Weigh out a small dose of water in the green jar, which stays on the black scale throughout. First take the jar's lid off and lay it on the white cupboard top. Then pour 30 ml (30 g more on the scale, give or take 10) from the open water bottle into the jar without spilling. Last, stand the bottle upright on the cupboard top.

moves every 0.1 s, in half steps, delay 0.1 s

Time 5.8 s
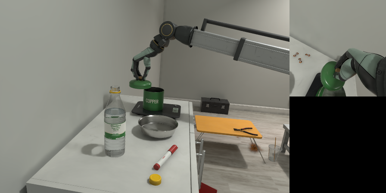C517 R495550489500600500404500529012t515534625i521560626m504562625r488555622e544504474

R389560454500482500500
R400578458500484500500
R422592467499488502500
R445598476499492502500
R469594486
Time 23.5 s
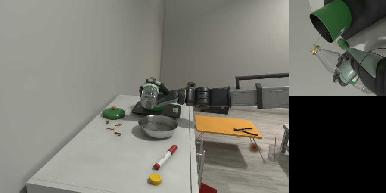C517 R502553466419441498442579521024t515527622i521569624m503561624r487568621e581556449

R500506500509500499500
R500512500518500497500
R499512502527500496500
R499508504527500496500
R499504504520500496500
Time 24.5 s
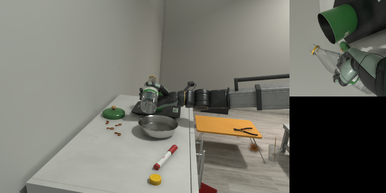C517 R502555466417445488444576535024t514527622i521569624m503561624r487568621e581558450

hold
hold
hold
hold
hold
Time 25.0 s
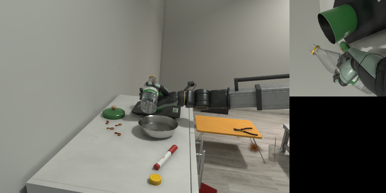C517 R502555466417445488445576535024t514527622i521569624m503561624r487568621e581558450

hold
hold
hold
hold
hold
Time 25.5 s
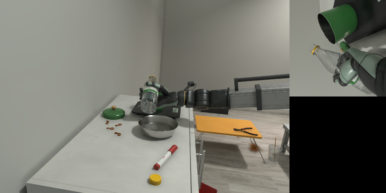C517 R502555466417445488445576535024t514527622i521569624m503561624r487568621e581558450

hold
hold
hold
R501496498491500501500
R499496497482500503500
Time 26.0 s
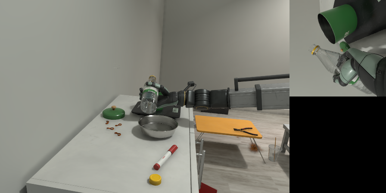C517 R502555466417445488444576534024t514527622i521569624m503561624r487568621e581558450

R499492497476500503500
R499488497476500503500
R501484498480500502500
R501484498485500501500
R500488500489500501500
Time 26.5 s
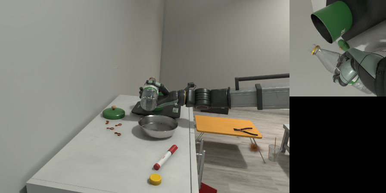C517 R502554466419442496443578524024t514527622i521569624m503561624r487568621e581557449

R498492499
hold
hold
hold
hold
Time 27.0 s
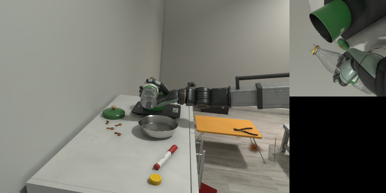C517 R502553466419441498442579521024t514527622i521569624m503561624r487568621e581556448

hold
hold
hold
hold
hold
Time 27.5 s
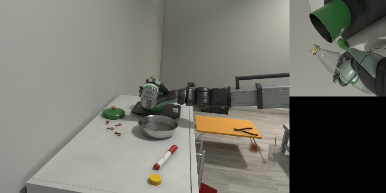C517 R502553466419441498442579521024t514527622i521569624m503561624r487568621e581556448

hold
hold
hold
hold
R500496500496500499500
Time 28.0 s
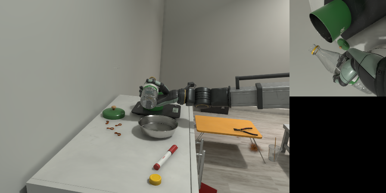C517 R502553466419441498442579521024t514527622i521569624m503561624r487568621e581556448

R500494500496500501500
R500494500496500501500
hold
hold
hold
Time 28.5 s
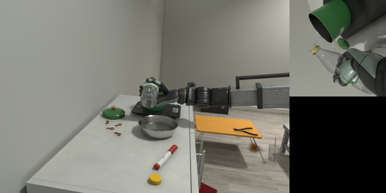C517 R502552466419441499442579520024t514527622i521569624m503561624r487568621e581556448

hold
hold
hold
hold
hold
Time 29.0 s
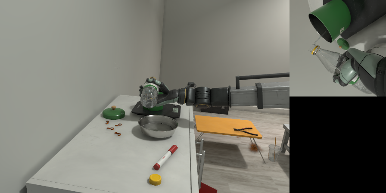C517 R502552466419441499442579520024t514527622i521569624m503561624r487568621e581556448

hold
hold
hold
hold
hold
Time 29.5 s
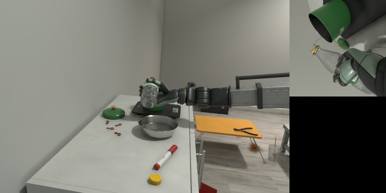C517 R502552466419441499442579520024t514527622i521569624m503561624r487568621e581556448

hold
hold
hold
hold
hold
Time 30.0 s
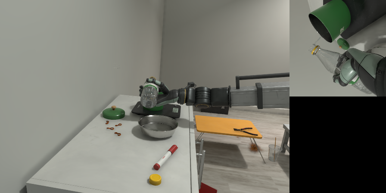C517 R502552466419441499442579520024t514527622i521569624m503561624r487568621e581556448

hold
hold
hold
hold
hold
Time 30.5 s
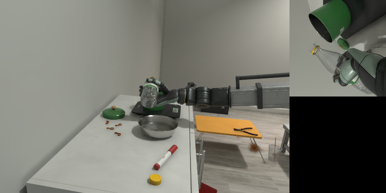C517 R502552466419441499442579520024t514527622i521569624m503561624r487568621e581556448

hold
hold
R499506502509500499500
R499514502518500495500
R499516502527500496500
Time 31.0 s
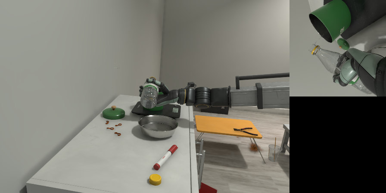C517 R502553466419441498442579522024t514527622i521569624m503561624r487568621e581556448

R499512502527500496500
R499506502520500496500
hold
hold
hold
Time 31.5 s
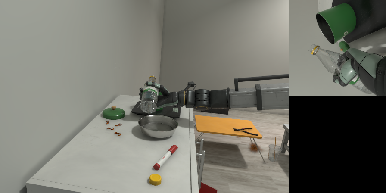C517 R502555466418444489444576533024t514527622i521569624m503561624r487568621e581558450

hold
hold
hold
hold
hold
